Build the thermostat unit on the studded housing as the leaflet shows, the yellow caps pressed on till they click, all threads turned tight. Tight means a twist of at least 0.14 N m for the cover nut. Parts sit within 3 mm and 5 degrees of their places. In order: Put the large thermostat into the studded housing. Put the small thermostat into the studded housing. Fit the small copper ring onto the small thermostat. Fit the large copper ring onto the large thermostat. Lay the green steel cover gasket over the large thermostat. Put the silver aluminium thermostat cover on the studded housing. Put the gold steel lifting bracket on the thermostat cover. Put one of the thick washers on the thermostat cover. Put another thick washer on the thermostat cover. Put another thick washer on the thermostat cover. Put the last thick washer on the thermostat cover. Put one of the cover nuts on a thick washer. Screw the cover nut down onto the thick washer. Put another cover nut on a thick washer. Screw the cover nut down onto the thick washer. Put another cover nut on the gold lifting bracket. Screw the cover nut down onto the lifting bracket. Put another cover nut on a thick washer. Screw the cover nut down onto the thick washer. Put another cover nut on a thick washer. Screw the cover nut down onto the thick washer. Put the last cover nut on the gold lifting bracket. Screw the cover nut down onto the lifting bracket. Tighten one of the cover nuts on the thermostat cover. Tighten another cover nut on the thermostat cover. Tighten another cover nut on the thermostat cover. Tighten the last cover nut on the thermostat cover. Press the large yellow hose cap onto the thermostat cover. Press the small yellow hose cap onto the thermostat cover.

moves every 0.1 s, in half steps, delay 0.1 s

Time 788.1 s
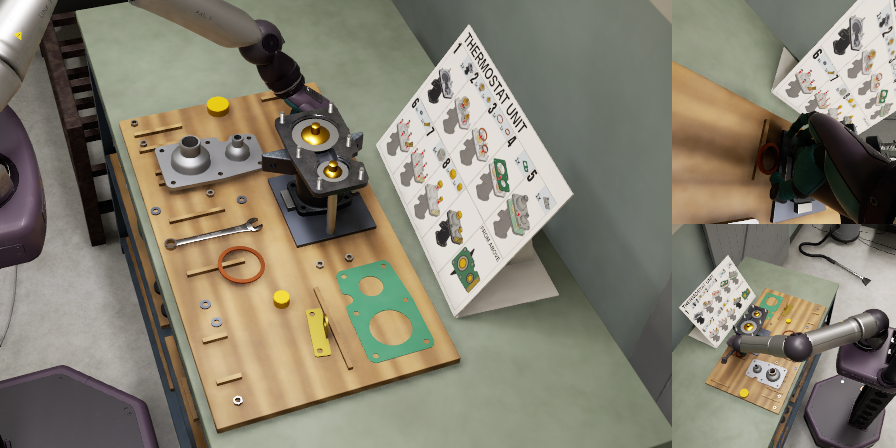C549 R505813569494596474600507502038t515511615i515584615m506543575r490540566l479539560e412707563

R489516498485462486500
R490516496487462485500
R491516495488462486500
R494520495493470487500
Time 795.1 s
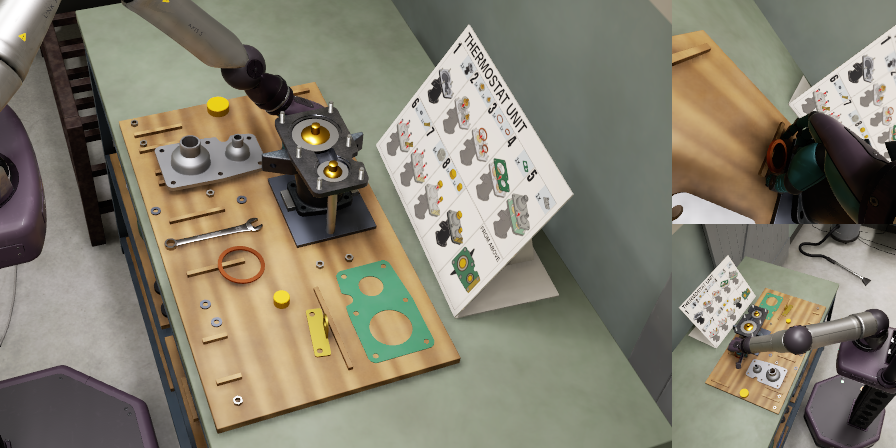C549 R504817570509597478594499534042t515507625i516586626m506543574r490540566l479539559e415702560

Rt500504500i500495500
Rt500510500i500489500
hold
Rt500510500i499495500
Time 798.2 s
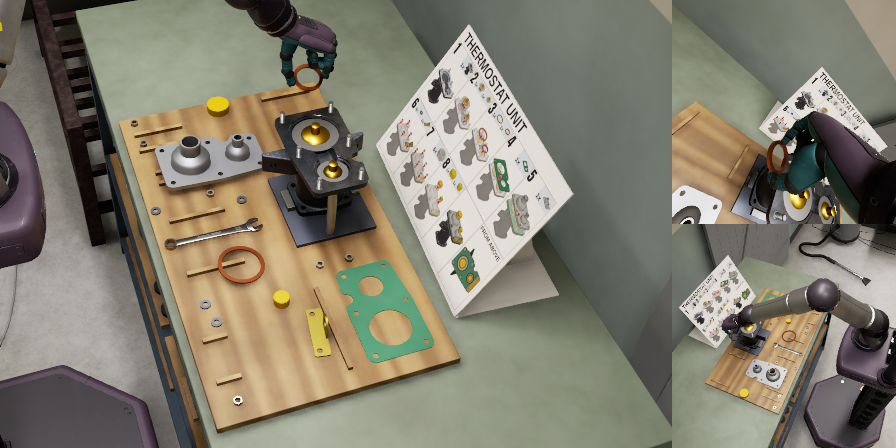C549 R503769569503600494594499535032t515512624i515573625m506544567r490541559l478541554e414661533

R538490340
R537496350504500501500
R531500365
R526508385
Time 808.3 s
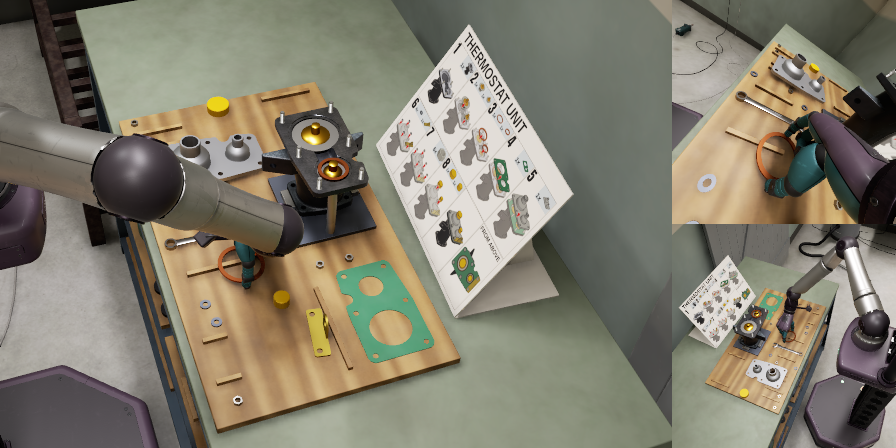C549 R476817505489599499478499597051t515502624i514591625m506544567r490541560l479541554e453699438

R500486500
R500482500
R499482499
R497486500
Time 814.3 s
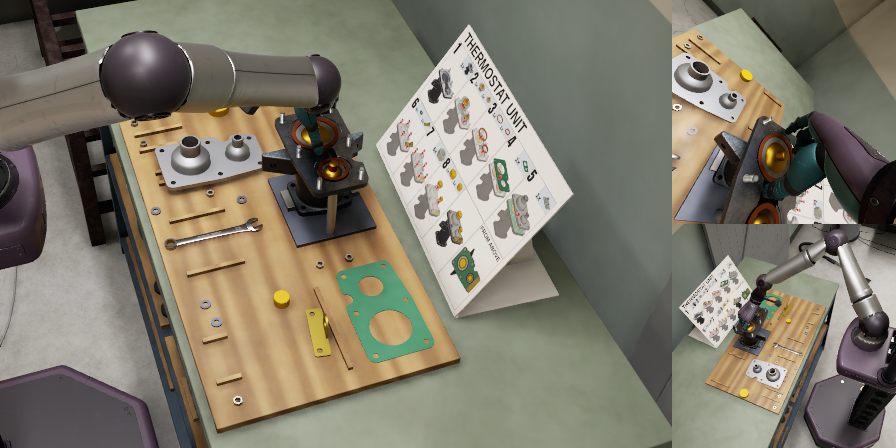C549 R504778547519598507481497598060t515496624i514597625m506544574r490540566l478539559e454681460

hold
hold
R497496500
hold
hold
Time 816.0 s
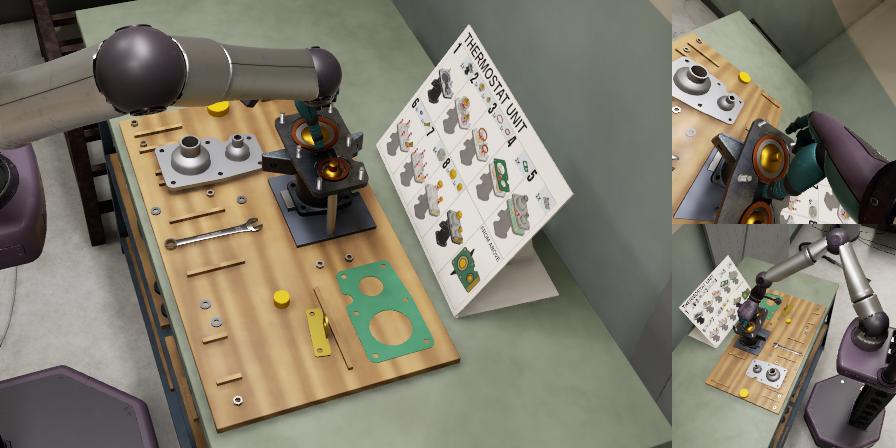C549 R504775547519598507481497598061t515496624i515598625m506544574r490540566l478539559e453679460

Rt500494499
Ri500502499
hold
hold
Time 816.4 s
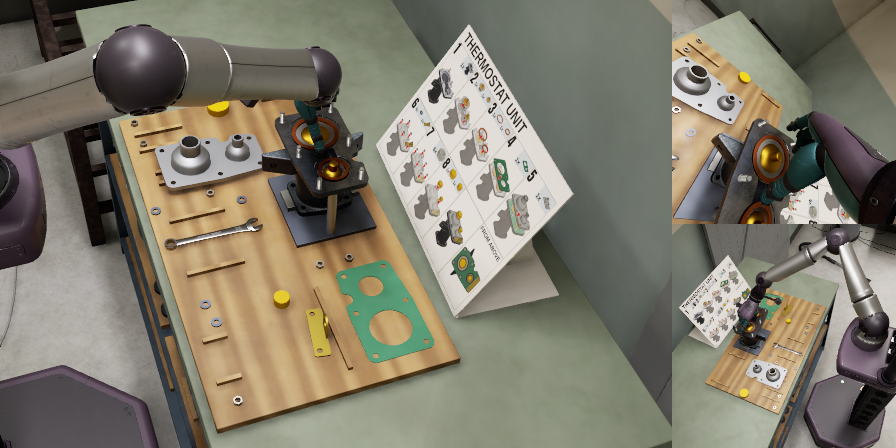C549 R504775547519598507481497598072t515488623i515605624m506544574r490540566l478539559e453679460

hold
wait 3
R509480476499500501500t500508501i500485502
R524464451500498503500t500512501i500482497
R543462414497494506500t500514500i500484495
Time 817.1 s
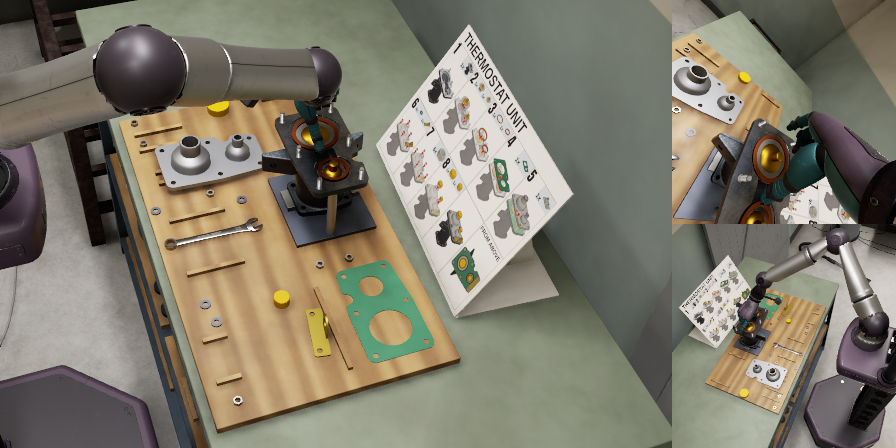C549 R505774545518598506481497598064t515492624i515597625m506544574r490540566l478539559e452678459

R557476387496492510500t500512496i501486483
R567492365493488513500t500512490i501489486
R574500355493488516500t501512484i500496493
R574516355493486516500t501510486i500498497
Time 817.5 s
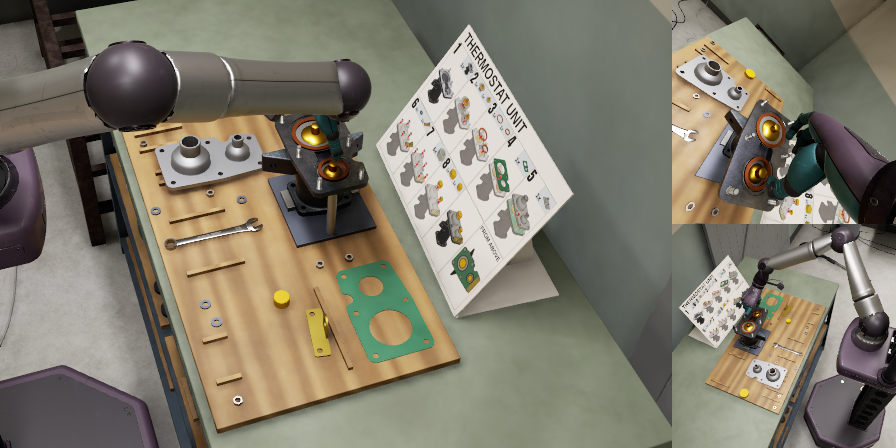C549 R513770530514599505477498597039t515507620i516578610m506544574r490540566l478539559e452680454

R571536361493486516500t499501500i500498498m500500499r500500499
R562572379492486514500t499499501i500498498m500500501r500500499
R551604399492488512500t500502498m500499500
R540630420493490510500t500506494i500498500m500500498r500500498l501500498
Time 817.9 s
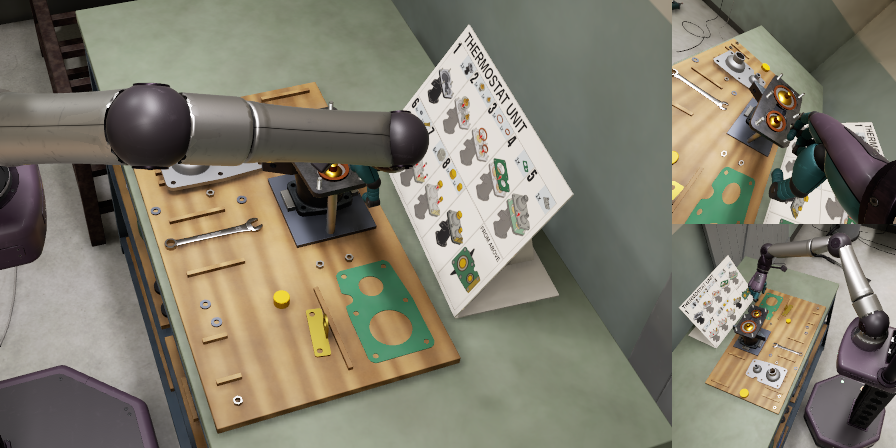C549 R525775506505600503470498595031t516514612i516576607m506544574r490540566l478539559e457692450

R532642431t499499500i500499500m500500499r500500501l501500500
R527644440t499500501i500497499m500500499r500500499l500500499
R524636446t501499499i500502500m500500501r500500501l500500501
R520620456m500500501
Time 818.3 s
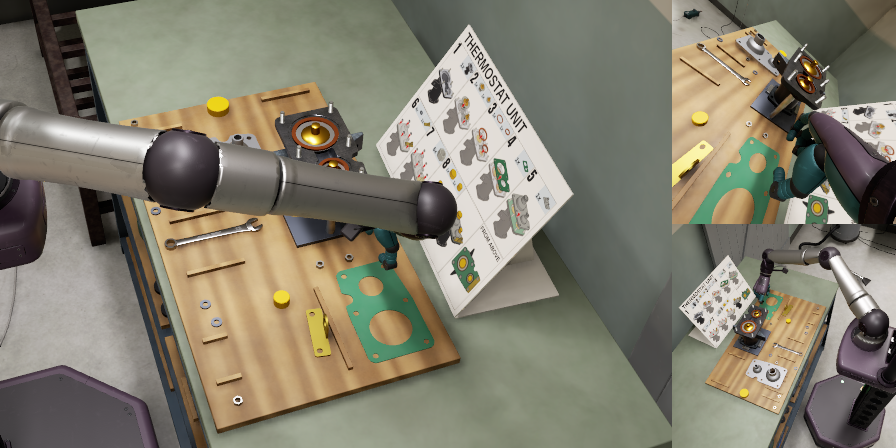C549 R531797494500600501466499594028t515516609i516575607m506543573r490540565l479539559e464713453

R515598467t501501498r500500501
R508564480
hold
hold
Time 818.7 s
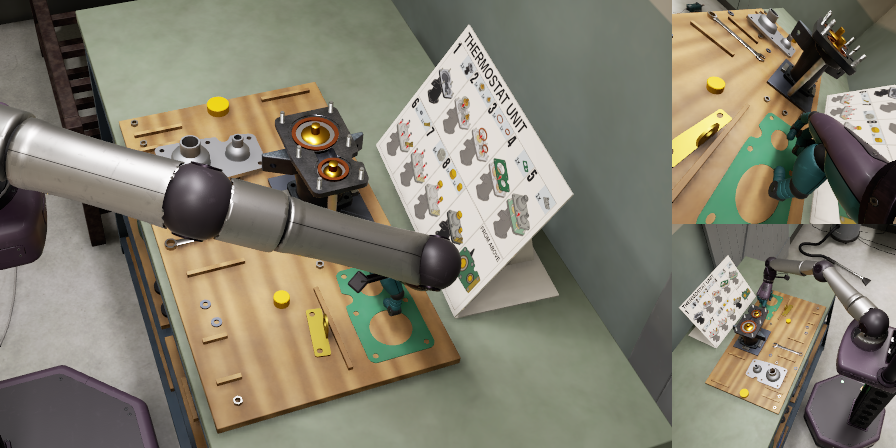C549 R534816487500600500466499594028t516517607i516577607m506543574r490540566l479539559e466730457

R497500500
hold
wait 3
R497496503
hold
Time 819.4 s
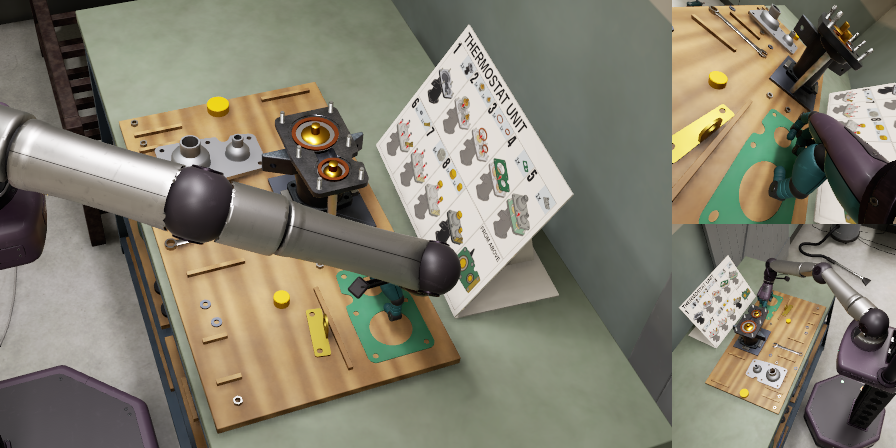C549 R534816487500600500466500594028t516518607i516577607m506543574r490540566l479539559e466730457

hold
hold
R497514503
R497528503499498499500
R496538504
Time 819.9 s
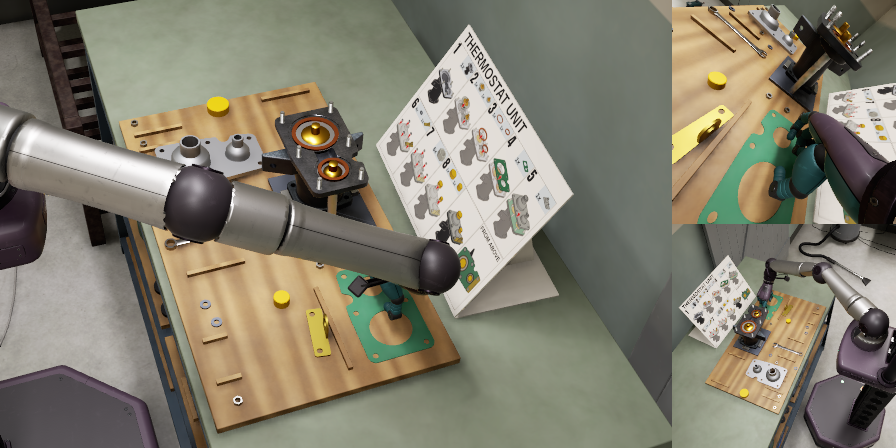C549 R534817487500600500466500594028t516518607i516577607m506543574r490540566l479539559e466732458

R497532503
R496522502
hold
Rt499500500
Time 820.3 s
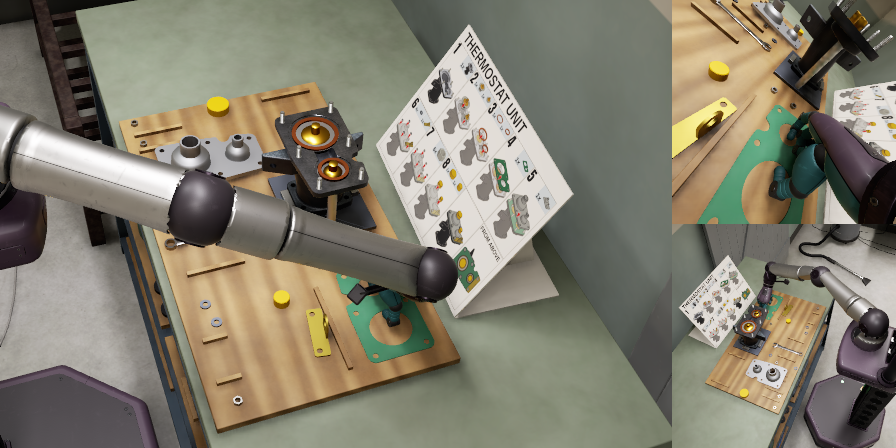C549 R534822488500600500465500594028t516518607i516577607m506543574r490540566l479539559e467735460

Rt500506500i500494501
Rt501512500i501489501
Ri501488501
Rt501504500i500497500
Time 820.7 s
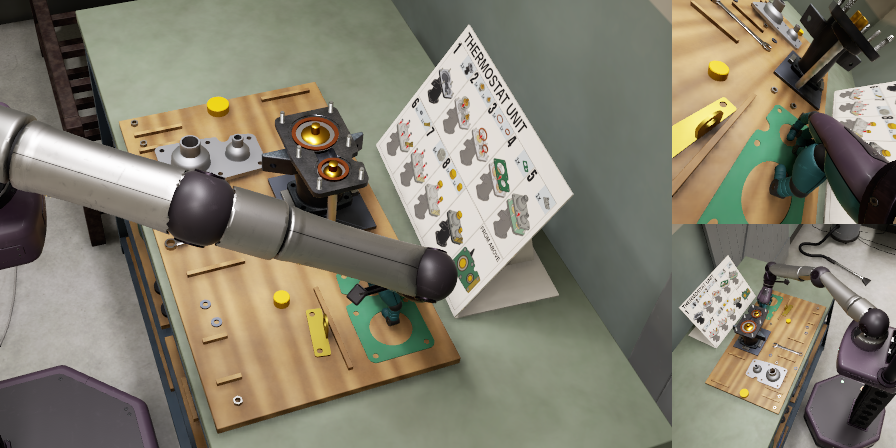C549 R534822488500600500465500594018t517525607i517571607m506543574r490540566l479539559e467735460

Rt500497499m500500499r500500499l500500499
Rt500499498i500499498m500500497r500500497l500500497
Rt500500499i501496499l501500497
Rt500502499m500500497r500500497
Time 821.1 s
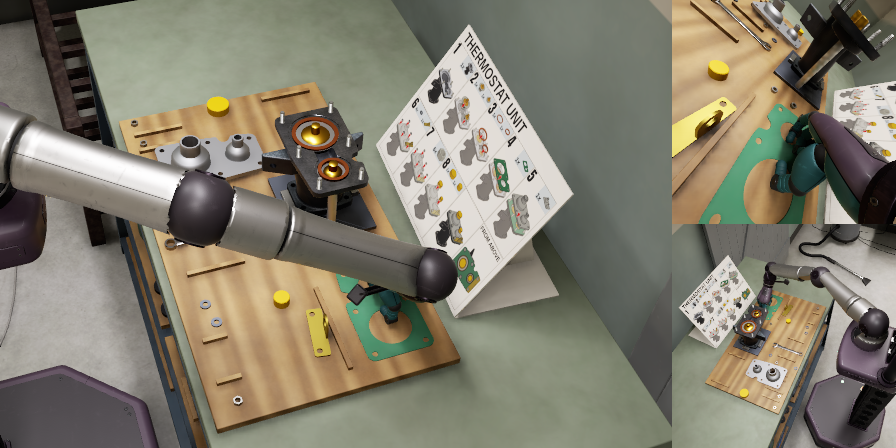C549 R534822488500600500465500594017t517525606i517570606m506543572r490540564l479539558e467735460

Rt500503500i500496500m500500497r500500497l501501498
Ri500496500m500500497l501500498
Rm500500497r500500497l500500498
Rt501504499i501495499m500500497r500500497l500500498
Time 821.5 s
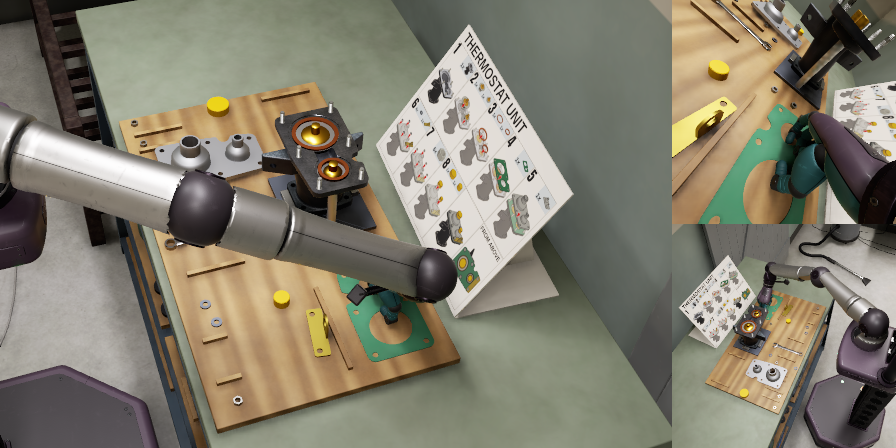C549 R534822488500600500465500594016t517525606i517569607m506543569r490540561l479540555e467735460

Rm500500497l500500498
Rm500500497r500501498l500501498
hold
Rt500504499m500501498r500501498l500501499
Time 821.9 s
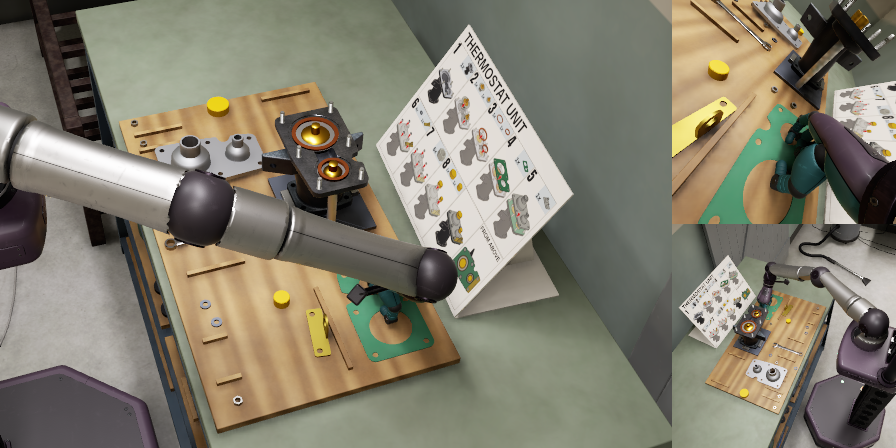C549 R534822488500600500465500594016t517526606i517569607m506544564r491541557l479541552e467735460

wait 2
R497482500500504500500m500501499r499501499l500501499
R496460502500512500500
R493428507499532501500i500496499r499502500
R488406513497552506500t500502499i500498500m500500501r500501501l500500501
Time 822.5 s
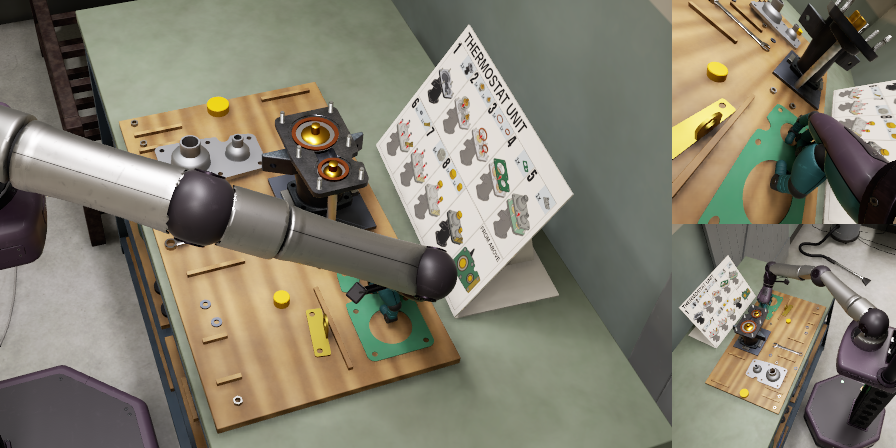C549 R534820488500600500467501594017t517525607i517569607m506545563r490542556l478542551e466733458

R485398519495570509500m500499503r500500502l501499502
R484398520492580512500i500497499m500499504r500499502
R485406522489586514500t500503499i500497499
R485410522486586515500i500497499m500500501
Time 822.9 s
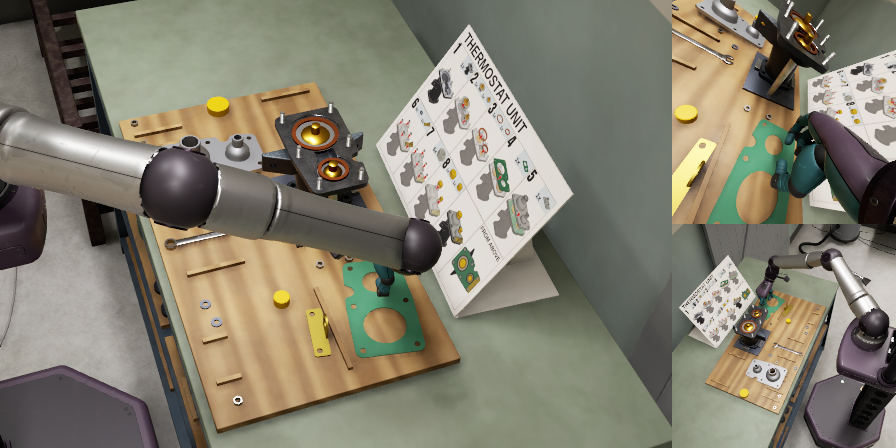C549 R532803491495600497507504600013t517527606i517566607m506544566r490542558l479541553e460705448

R488428519488574513500t500499501i500500501m500499508r500499508l500498507
R492454512492548509500t500501500i500498500m500499506r500499506l500499506
R495480506496522504500t500499501i500501501m500500506r500499506l500499505
R497494500t500502500i500498500m500500501r500500501
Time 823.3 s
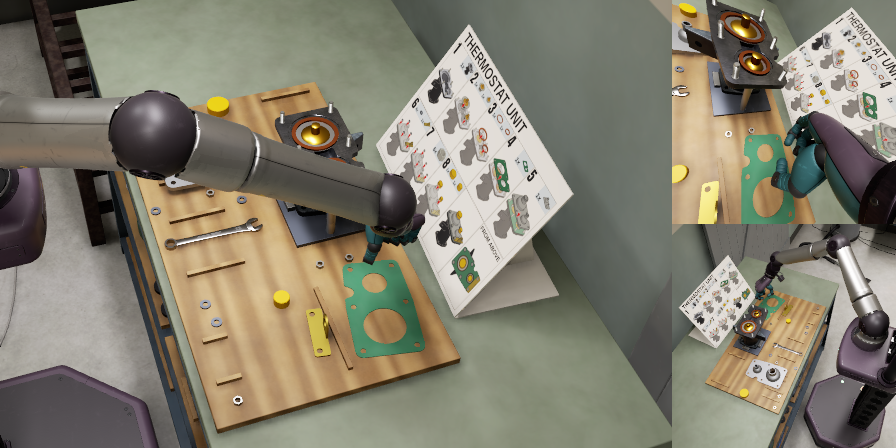C549 R530792493486599494543512589010t517529606i518564607m506543572r490540564l478539558e456691450

Rt500500501i500500501m500500502r500500501
R497498500t500502500i500498500m500500501
R500496497501492499500t500499500i500501500
R505496491503480494500t499494500i499506500
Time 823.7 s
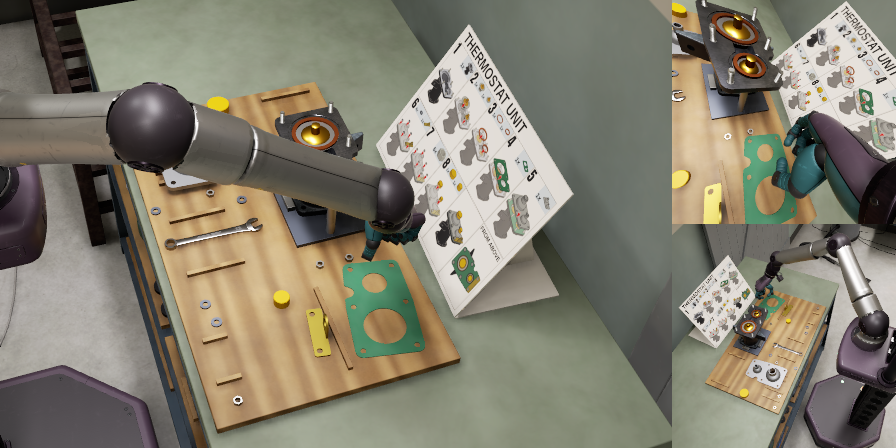C549 R530792493485599494544512589009t517529606i518564608m506543574r490540565l478539559e456691451

R510518487505460491500t498489501i498511500
R509552484508444488500t498490501i498511500
R507584484510434487500t499493500i499507500
R507598484512430487500
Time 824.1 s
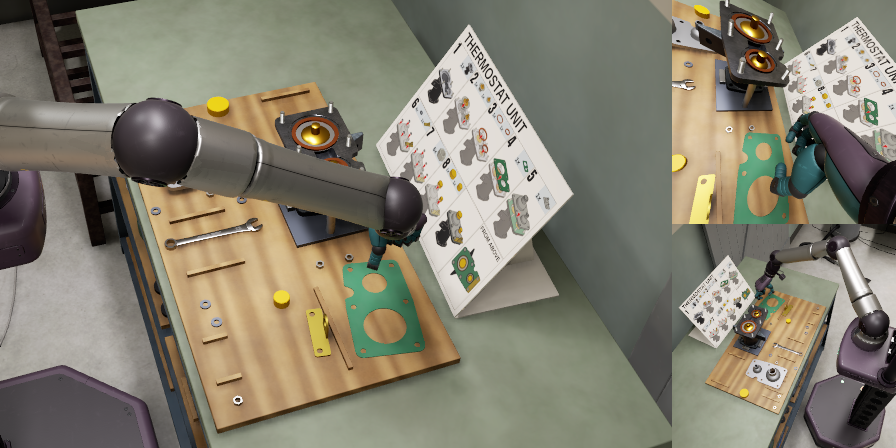C549 R532796491491599494523508597025t515519607i516575608m506543574r490540566l478539559e460702448

R505602486511436488500t501499500
R507602487510446490500
R504578490507464493500
R503546494
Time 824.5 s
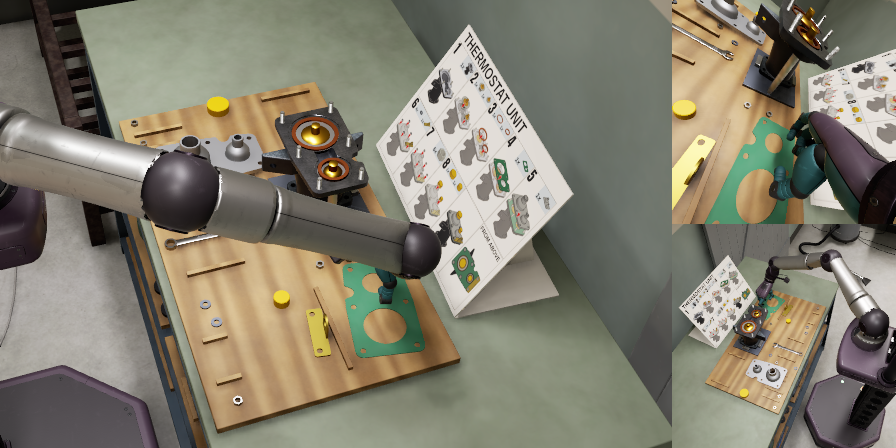C549 R534813489499600499488501599027t516518607i516576608m506543574r490540566l478539559e464723451

R499516499
hold
hold
hold
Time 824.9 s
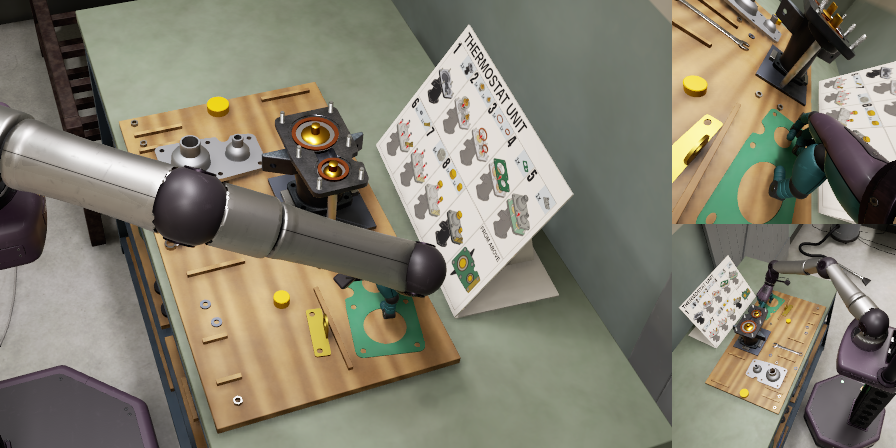C549 R534817489500600500483500599027t516518607i516576608m506543574r490540566l478539559e464725452

R497510500
R497522500499500501500
R496530502
R497526503
R497518503
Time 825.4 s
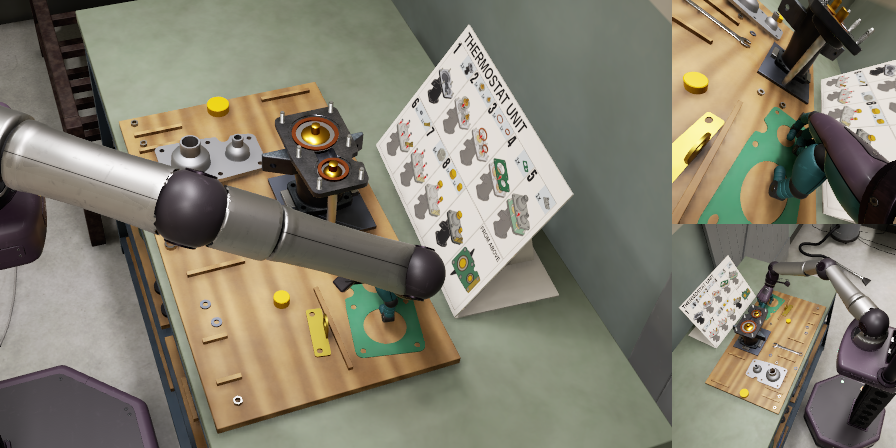C549 R534821489500600500483500599027t516518607i516576608m506543574r490540566l478539559e465728453

hold
hold
Rt501505499i501494500
Rt501512500i501488501
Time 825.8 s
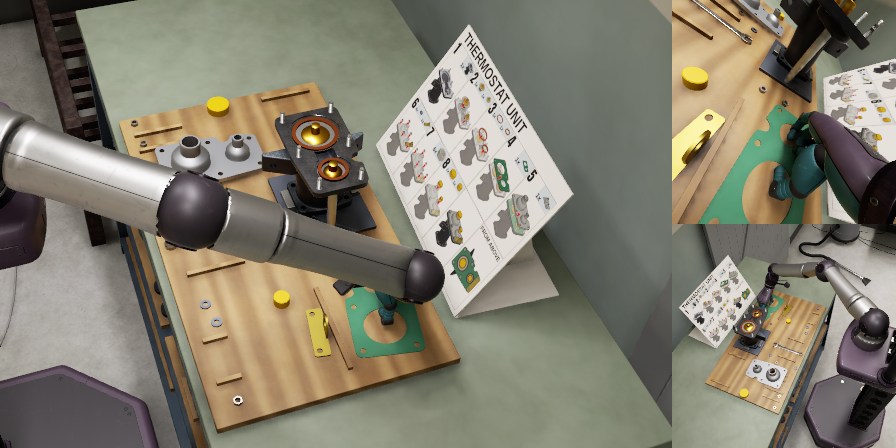C549 R534822489500600500483500599027t516518607i516576607m506543574r490540566l478539559e465729454

R499502499
Rt499500500i500501500
Rt500500498i500500498m500500498r500500498l501500499
Rt500500498i500499498m500500497r500500497l501500497
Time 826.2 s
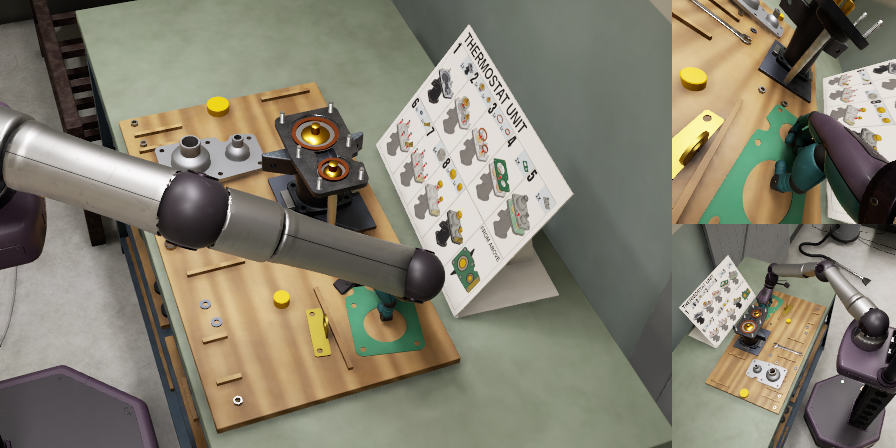C549 R534822489500600500483500599016t517526607i517569608m506543574r490540566l478539559e465729454

Rt501503499i501496499m500500497
Rm500500497r500500497
Rt500503500i500496500m500500497r500500497l501500498
Rm500500497l501501498
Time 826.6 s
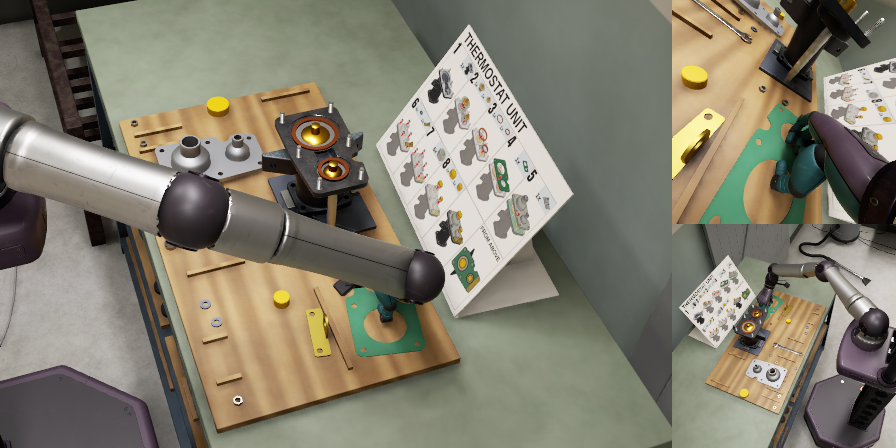C549 R534822489500600499483501599016t517526606i517569606m506543570r490540562l479539556e465729454

Rt500504499m500500497r500500497l500501498
Ri501495499m500500497l500500498
Rm500500497r500501497l500500498
Rm500500497l500501498
